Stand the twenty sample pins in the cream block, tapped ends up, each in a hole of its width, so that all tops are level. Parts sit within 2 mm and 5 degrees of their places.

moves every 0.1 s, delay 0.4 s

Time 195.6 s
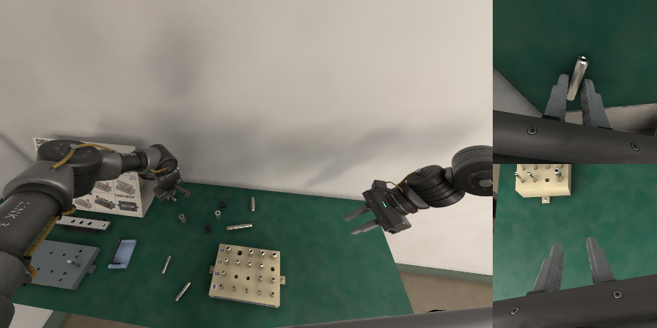C547 R572630313443582495492500600030e651550273 L411679370473594521439500420018e402574318

L521489483516499522514
L526497482517500523500
L526501483515500521500e566524507
L522502485511500515500e560516504
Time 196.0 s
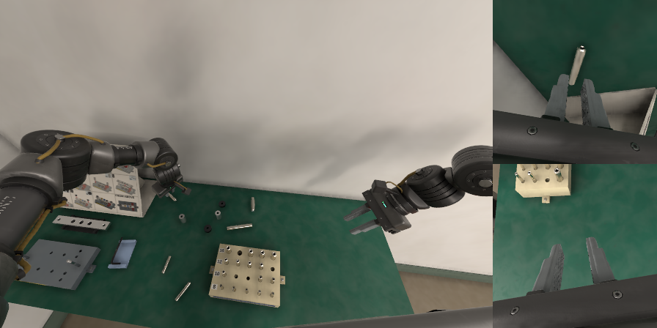C547 R572630313443582495492500600030e651550273 L413669369469592524439500420018e400567319

L517501488507500509500e550507502
L509500492504500505500e530500501
L503500496
L499500499
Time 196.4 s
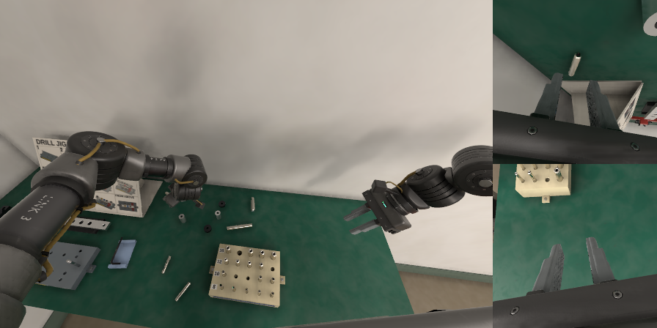C547 R572630313443582495492500600030e651550273 L422667362446573541440500420032e418573322

hold
hold
L490511508499500500492
L480521516
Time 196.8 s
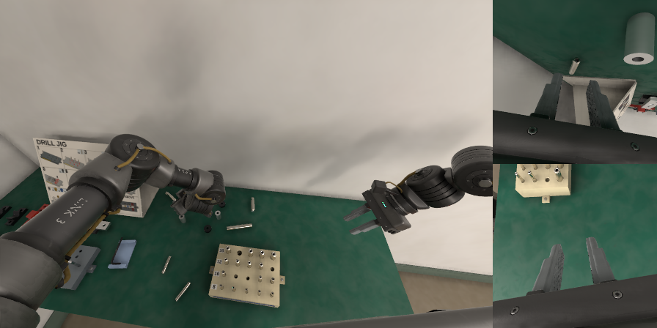C547 R572630313443582495492500600030e651550274 L426667359440565546439500421032e432575323

L476525518
L479522515
L486516511e489512496
L491510507e488511496
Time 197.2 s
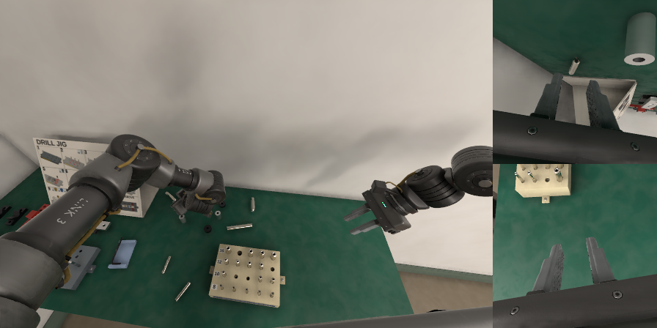C547 R572630313443582495492500600030e651550273 L426667359440565546439500420032e432575323

L496505503e490507497
L498502501500500499476e493504498
hold
hold
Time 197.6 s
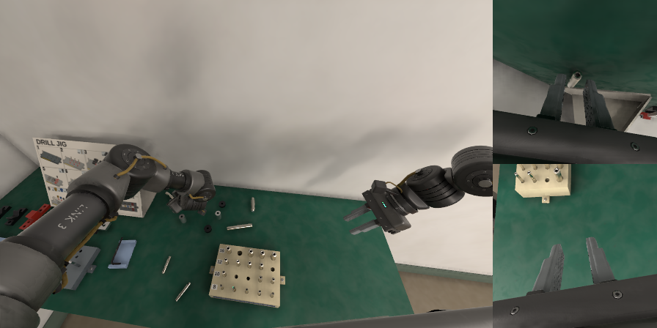C547 R572630313443582495492500600030e651550273 L418677366440566545440499420024e428581321

hold
hold
hold
L503486497
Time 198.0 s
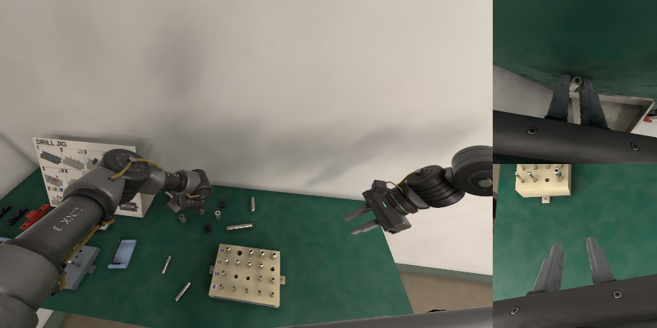C547 R572630313443582495492500600030e651550273 L416678367440566545440500420011e424583320

L508472493501500500500
L518458488501500496500e494467509
L527453482501499490500e499450512
L535452476500498484500e505435512
L540457471499496481500e507433509
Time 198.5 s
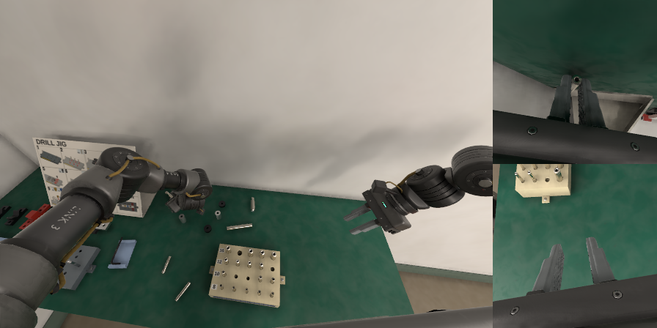C547 R572630313443582495492500600030e651550273 L416677366440566545440499420011e424582320

Re500498500 L545464467498495478500e501443503
L549469464498495475500e493457500
L551473462497494473500e483467497
L554476461495494471500e480476496
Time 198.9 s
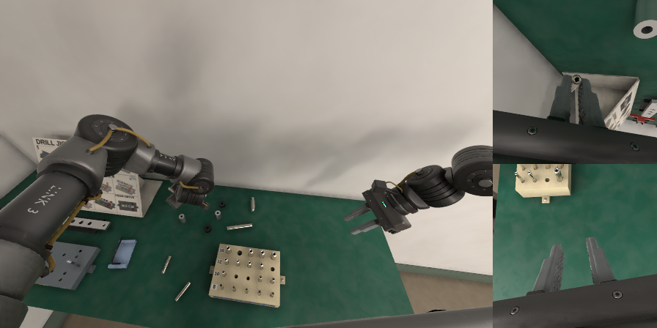C547 R572630313443582495492500600030e651550273 L428658358451574546441510420011e423564325

L555480461494493471500
L558483460493493471500
L558487459491492471500
L558489458489492471500e482516498
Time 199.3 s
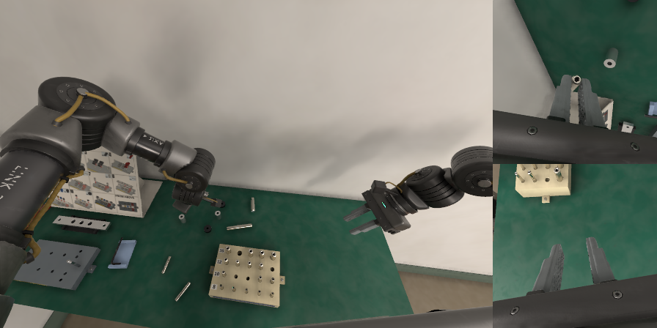C547 R572631313443582495492500600030e651550273 L445647346472586542451525416011e421546325

L559492457488492471500
L558495457487492472500
L559498457486493472500
L559502457485493473500
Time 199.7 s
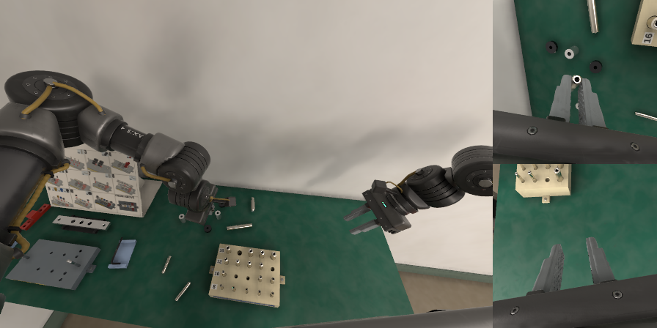C547 R572630313443582495492500600030e651550273 L470639329508595531474532409011e415543324

L558508458484494474500
L555514459484494477500e498568488
L547522465487496482500e503566485
L537528472491497488500e506558484
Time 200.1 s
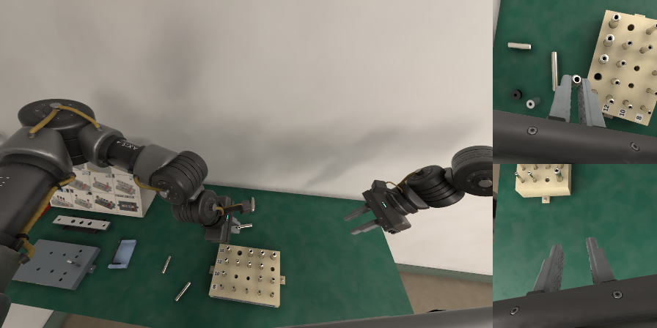C547 R572630313443582495492500600030e651550273 L493638312540590517494521403011e411554323

L523528482495499493500e504545484
L512523490e502530487
L504514496e500516493
L501506499e500506497
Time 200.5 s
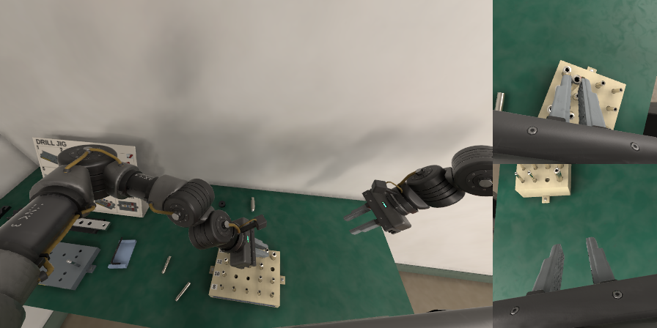C547 R572630313443582495492500600030e651550273 L511643299561579506504504400011e411578320

hold
hold
hold
L500501500
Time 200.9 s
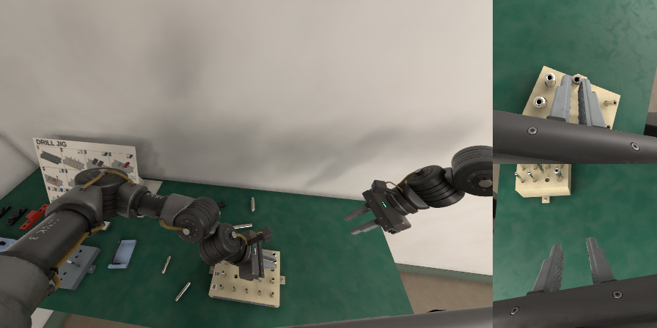C547 R572630313443582495492500600030e651550273 L518652294565576503505500400011e413591315

L500503500
L500505499
L500505499
L500506500
L500506500
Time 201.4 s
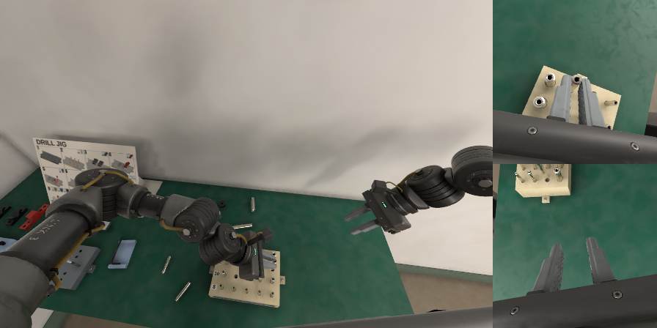C547 R572630313443582495492500600030e651550273 L518653294565576503504500400011e413592315

L500506500
L500505500
L500506500
L499506500
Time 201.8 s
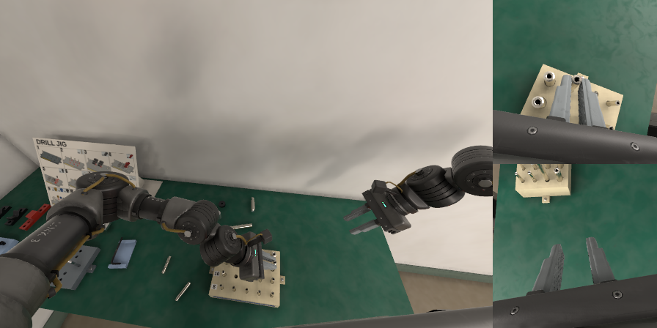C547 R572630313443582495492500600030e651550273 L518655294565576503505500400011e412593314

L499506500
L500505500
L500506500
L500506500
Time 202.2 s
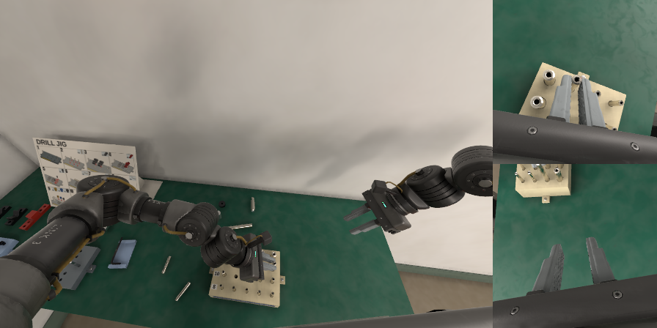C547 R572630313443582495492500600030e651550273 L518657294565576503504500400011e412595313

L499506500
L499505500
L500505500
L500506500
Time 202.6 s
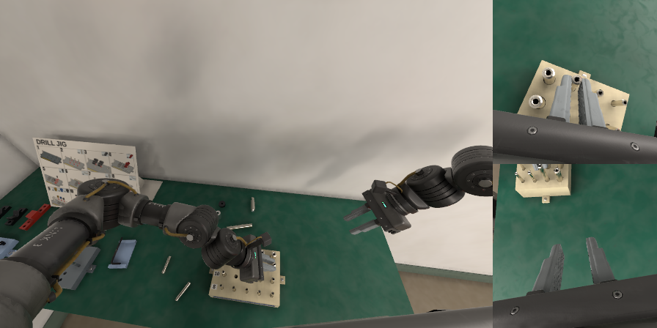C547 R572630313443582495492500600030e651550273 L518660294566576503505500400011e412597311

L500506500
L500506500
L500504500
hold
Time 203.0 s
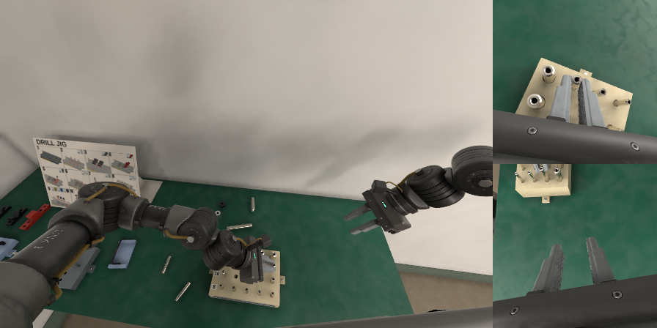C547 R572630313443582495492500600030e651550273 L518662294566575503505499400011e411599310

hold
R500500500500500500506 L500500500499500500510
L500500500500500500507
L500500500500500500500
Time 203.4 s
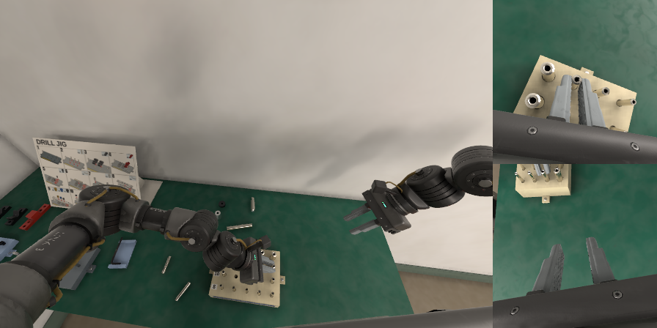C547 R572630313443582495492500600030e651550273 L518664294565576503504500400011e411601309

hold
R498500501 L499498499
R488505506 L496490499
R476511514500503499500 L491481500501500500500e493484508
R463518522496512495500 L483476501504504500500
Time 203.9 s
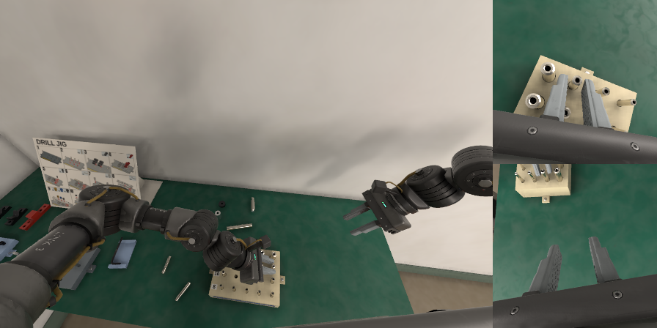C547 R572630313443582495492500600036e651550273 L518664294565576502505499400018e411601309

R453522529493523491500 L474476502509511501500
R448525533491534488500 L463478502519523502500
R447525533491542486500e440503576 L454479503528533503512
R449524532492547487500 L451481503532538503500
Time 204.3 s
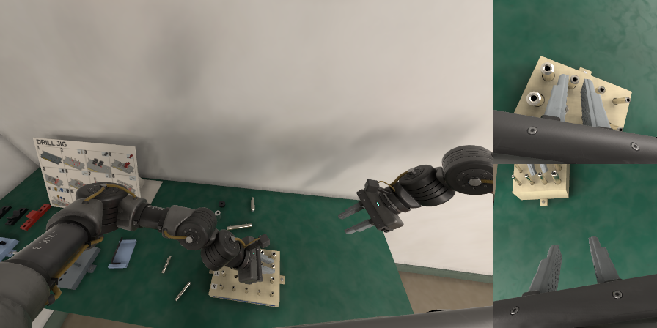C547 R567632315443582495493500600036e649550279 L516661294565576503505500400018e410598311

R450523532494550488500 L451483502533540503500
R452524532497552490500 L451487502533540503500
R452523533500551491500e398507551 L452488502533540503500e453477478
R451523533503549493500e395511539 L451488503533540503500
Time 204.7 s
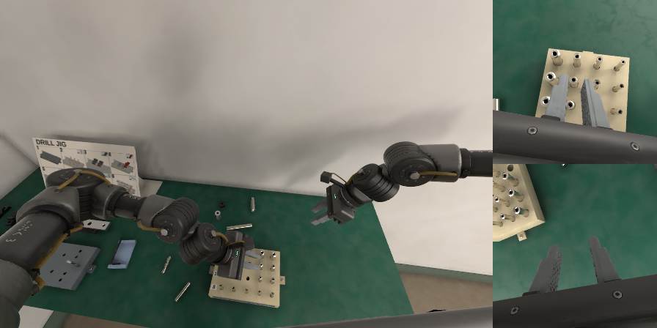C547 R551641325454588504526509596036e632552305 L506653294565576503484517403018e398587312

R450523532505544495500e399516525 L451489502532541503500
R452522529505535497500e414519513 L449489502532541504500
R457518526505524498500 L449489503532541504500
R468514520503513499500 L449489503532541504500
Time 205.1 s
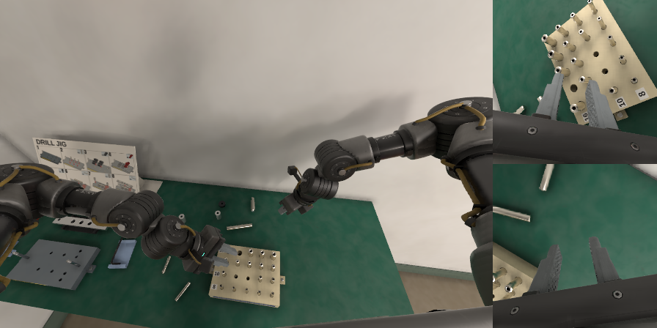C547 R529652340480595522586506550036e597555330 L484646295563578503434555449030e379577305

R478510514 L448490503532542504500
R489505508 L444489503532542504500
L441489503531542504500
L438488503530541504500
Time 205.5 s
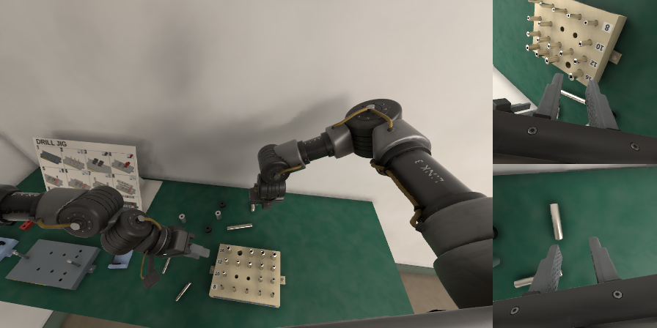C547 R511660351498594533600500504036e564562336 L464641296561579504421559517030e362568292

L437487503528539504500
L440487504523533503500
L447488504517524502500
L460491503510514502500
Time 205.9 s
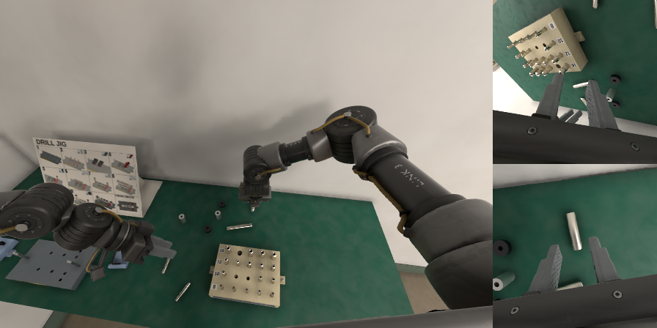C547 R504663355500594534600500500036e556565335 L442637298559581505447535577030e347561271

L472494502
L486497501
L495499501
hold
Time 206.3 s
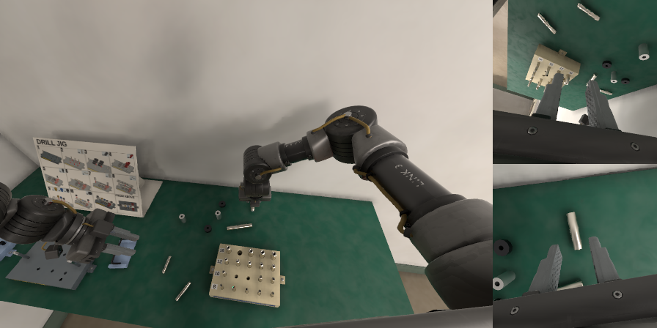C547 R504663355500594534600500500036e556565336 L418632299558581505487504599030e340555251

hold
hold
R500515506500500500492
R499530511
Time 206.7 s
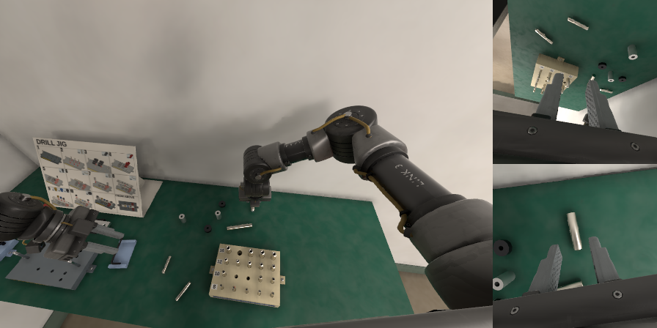C547 R504663355500594534600500500036e556565336 L410630299557582505491500600030e338554246

R500537513
R500532512
R500522508
R500514504
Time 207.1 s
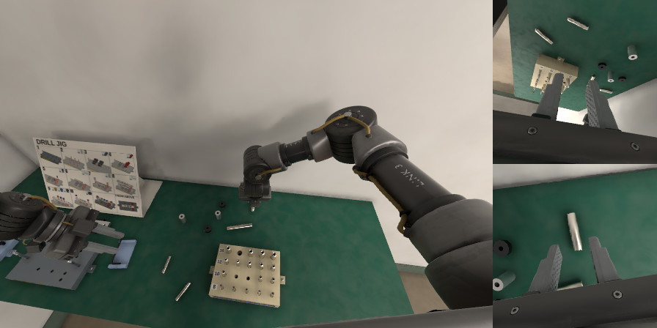C547 R504664356500594534600500500035e556566335 L411630299557582505491500600030e339554246

R500506502
R500503500501500500472
hold
R500500500
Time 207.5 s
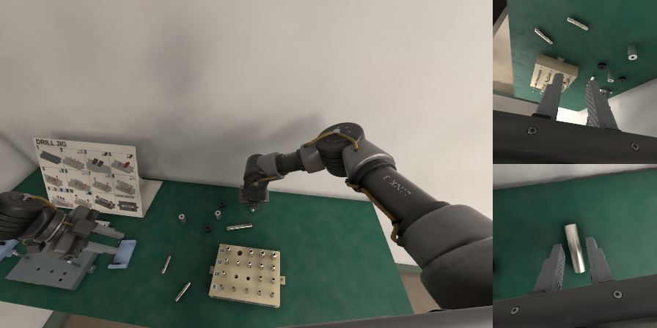C547 R504677360500594534600500500028e554575333 L411630299557582505491500600030e339554246

hold
hold
hold
R503489497499506501500
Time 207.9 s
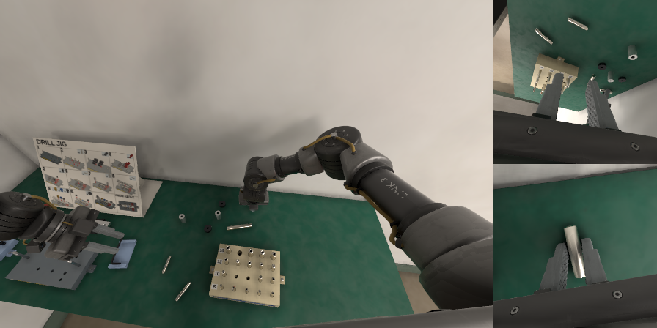C547 R504679361500594534600500500019e553576333 L411630299557582505491500600030e339554246

R506480494497514502500
R510477490495529502500e499491502
R513484487493543502500e492497500
R514490486494551501500e484498499
R514495485495554500500e478491500
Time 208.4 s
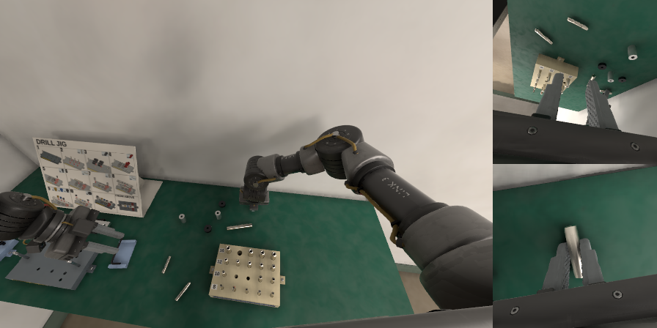C547 R505678360501594534600500498015e554576333 L411630299557582505491500600030e339554246

R513499485498554498500e471488499 Le500497501
R514502486500554495500e469491497
R513507486502549494500e473501494
R512511488503543494500e475508494
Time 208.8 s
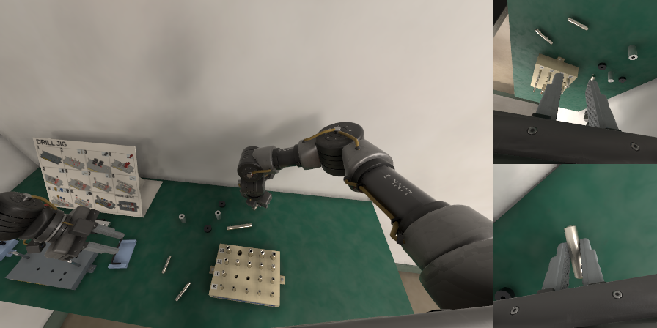C547 R510671355514597522582501442015e552573334 L411630299557582505491500600030e338554246

R508516491502529495500e484513492
R505518495501515497500e490515493
R503514497500505499500e495511496
R501507499
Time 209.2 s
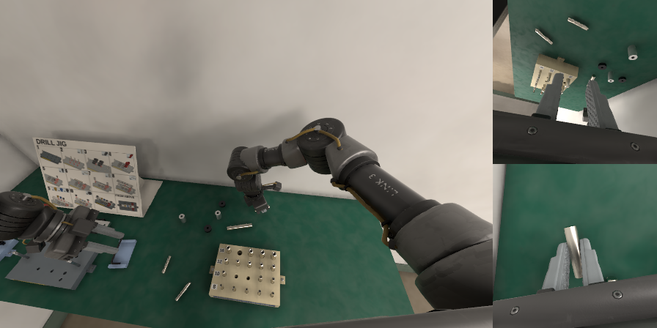C547 R515673350530595507525499403015e542571333 L411630299557582505491500600030e339554246

R500502500
R500500500
hold
hold
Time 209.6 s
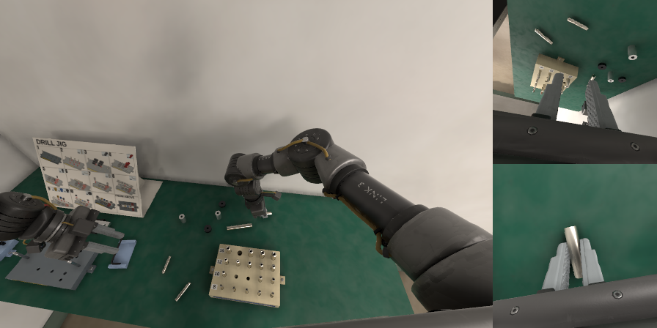C547 R517678348534594501505500400015e537576330 L411630299557582505491500600030e339553246

R500500500500500500510
R500500500500500500507
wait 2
R499494499
R498483499
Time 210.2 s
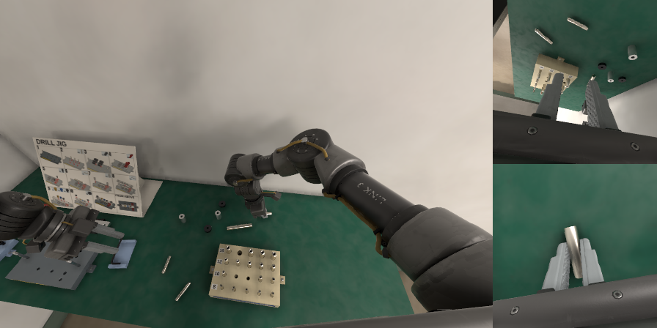C547 R517679348534594501505500400015e537576330 L411630299557582505491500600030e339553246

R497474500499497501500
R499470501497492504500e512469510
R503472500494481507500e525463511
R506475500491467513500e542465513
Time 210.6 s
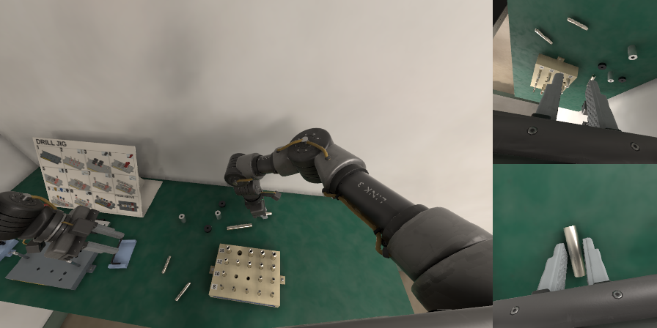C547 R516677348534594501505500400022e537575330 L411630299557582505491500600030e339553246

R506482500489456516514e552474510
R507487501490452518500e554479507
R506491501494451518500
R506494500497451519500
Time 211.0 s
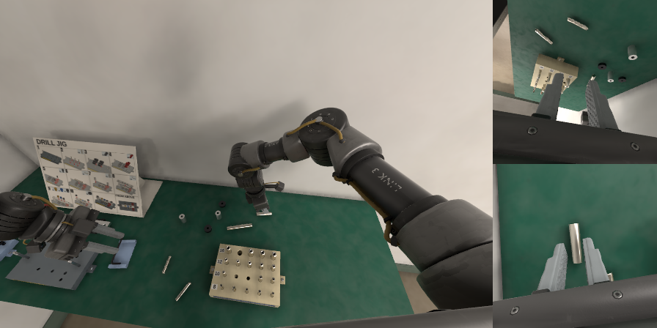C547 R516667348528596502522496403022e542565333 L411630299557582505491500600030e339554246

R506495500500451519500
R507497500503451519500e554501493
R508499500507452519500e552506491
R508500500510453519500e550509488
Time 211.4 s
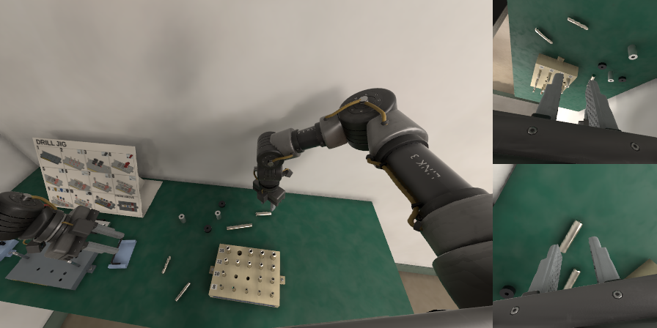C547 R518661348503600501578498437036e561556336 L411630299557582505491500600030e338553246

R508501501513453519500e543507488
R508501501516454519500e544513484 L500499500
R508503500518455519500e542518482
R509503500521456520500
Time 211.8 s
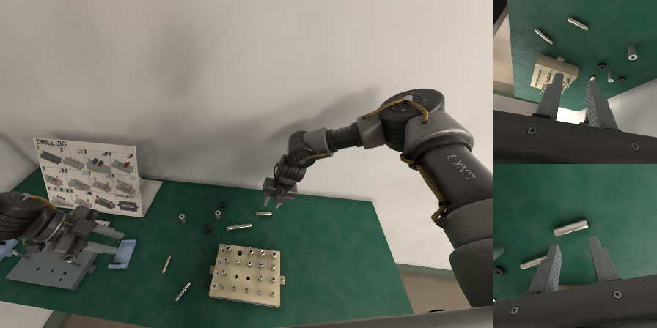C547 R521660348477597500597523499036e582554334 L411630299557582505491500600030e338553246

R511505501524458520500e535522480
R512506500527460520500e531522480
R512507500529463519500e527522480
R512508500528467518500e520524482
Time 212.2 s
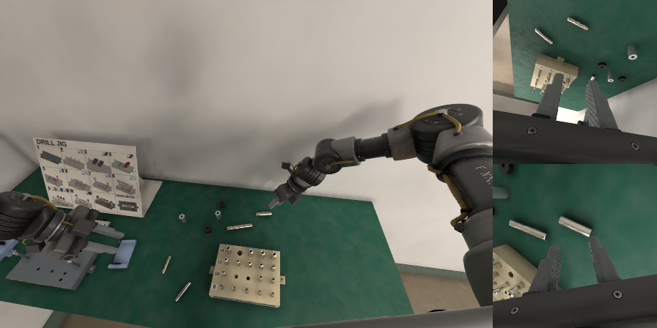C547 R524661348453588498570538561036e599559329 L411630299557582505491500600030e339553246

R513509501524474514500
R513510501517483510500
R509508501510491506500
hold
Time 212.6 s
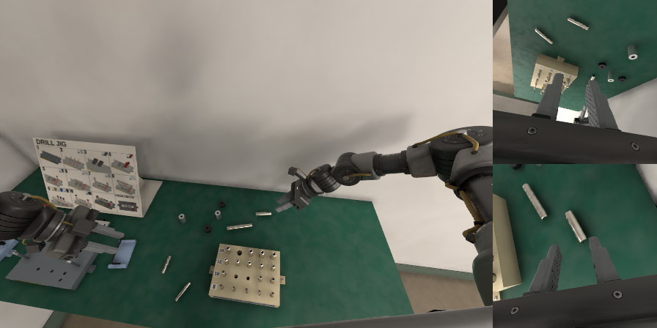C547 R528663348433574497518520596036e611567321 L411630299557582505491500600030e338553246

hold
R500500499
hold
hold
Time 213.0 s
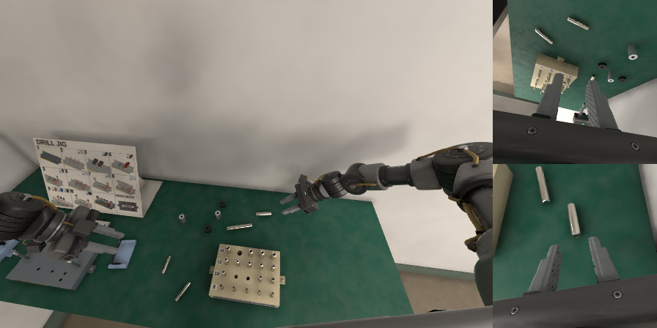C547 R533667349425566496495500600036e615574317 L411630299557582505491500600030e338553246

hold
R487511500500500500492
R475522500
R469526499500499500500
R475521500
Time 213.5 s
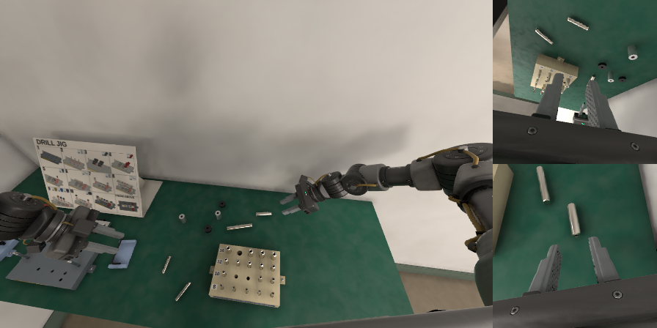C547 R533667348425566497495500600036e615574317 L411630299557582505491500600030e339553246

R483514500
R490509499
R495504499
R498502499500500500472
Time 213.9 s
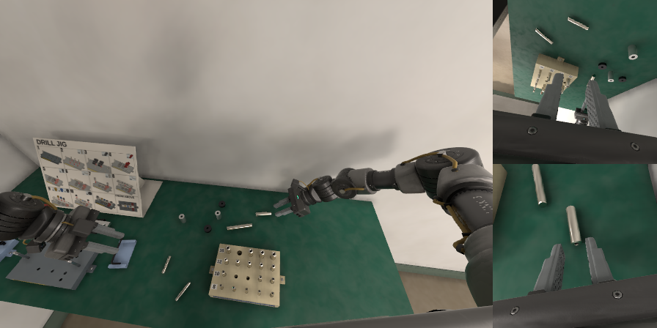C547 R525674348425566496495500600028e609580319 L411630299557582505491500600030e338553246

hold
hold
R500500500
hold
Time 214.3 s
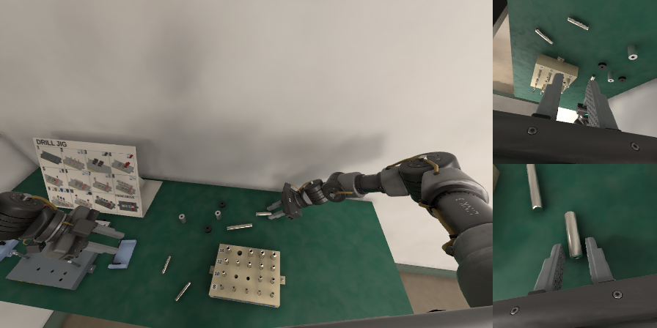C547 R520678348425565496495500600028e604584320 L411630299557582505491500600030e338553246

hold
hold
hold
R497487497498501499500
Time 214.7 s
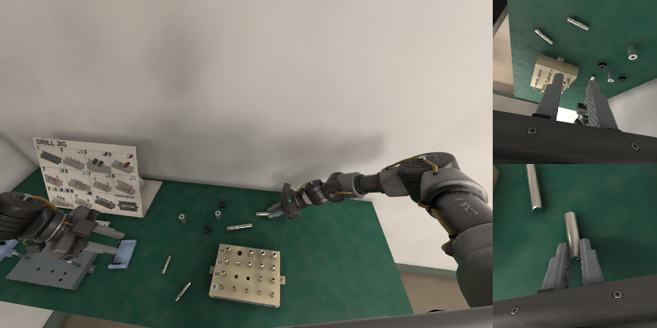C547 R520678348425565496494500600015e604584320 L411630299557582505491500600030e339553246

R493472492495502497500
R486459482482508491500
R481457472468513484500
R476461468460518478500
R475468467459520474500e460469525
R477477466461522470500
